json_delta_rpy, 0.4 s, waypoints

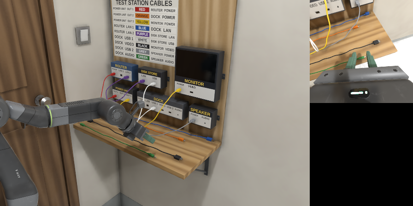R 517 -167 894, 69 -16 -70, -23 -97 0, 31. Base. Camera -201 -777 1426, 72 58 -37, 63 -78 0

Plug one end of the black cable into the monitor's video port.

{"arm": {"position": {"x": 10.6, "y": 14.1, "z": -47.7}, "rotation": {"roll": -0.2, "pitch": 0.0, "yaw": -3.8}}, "base": {"forward": 0.2, "left": -0.1, "turn_left": 0.0}}
